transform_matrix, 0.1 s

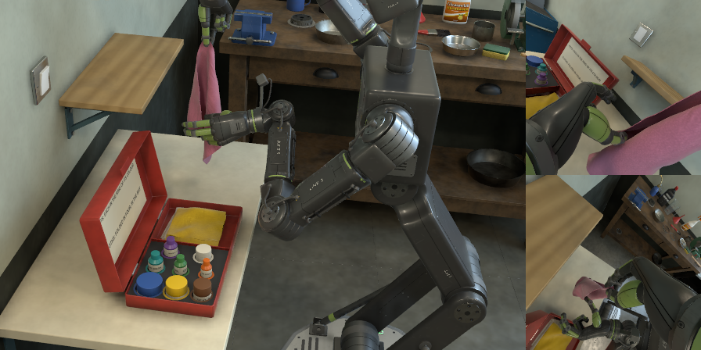R 502 -113 1254, 1 26 -97, -4 -97 -26, 0, tips 17 42 123, 25 53 125, 7 52 124, -10 43 56, -22 42 51. L 512 -31 1062, 83 -46 -31, -50 -87 -4, 69, tips 15 -5 125, 24 -88 125, 7 -89 125, -10 -40 66, -22 -40 59. Base. Camera 210 1626 1965, 6 -84 -53, -99 -10 5
right matrix: 0.999 -0.041 0.014 0.502 -0.043 -0.966 0.256 -0.113 0.003 -0.256 -0.967 1.254; gripper: 0.000; thumb: 0.017 0.042 0.123; index: 0.025 0.053 0.125; middle: 0.007 0.052 0.124; ring: -0.010 0.043 0.056; little: -0.022 0.042 0.051
left matrix: 0.253 -0.496 0.831 0.512 -0.187 -0.868 -0.461 -0.031 0.949 -0.039 -0.312 1.062; gripper: 0.069; thumb: 0.015 -0.005 0.125; index: 0.024 -0.088 0.125; middle: 0.007 -0.089 0.125; ring: -0.010 -0.040 0.066; little: -0.022 -0.040 0.059
base: 0.000 0.000 0.000

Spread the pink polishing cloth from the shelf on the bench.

right matrix: 0.999 -0.040 0.014 0.502 -0.043 -0.966 0.255 -0.113 0.003 -0.255 -0.967 1.254; thumb: 0.017 0.059 0.116; index: 0.022 0.043 0.121; middle: 0.006 0.045 0.120; little: -0.021 0.041 0.052
left matrix: 0.252 -0.496 0.831 0.516 -0.187 -0.867 -0.461 -0.036 0.950 -0.039 -0.311 1.059; thumb: 0.015 -0.004 0.124; middle: 0.006 -0.089 0.125; ring: -0.011 -0.040 0.066; little: -0.021 -0.039 0.060
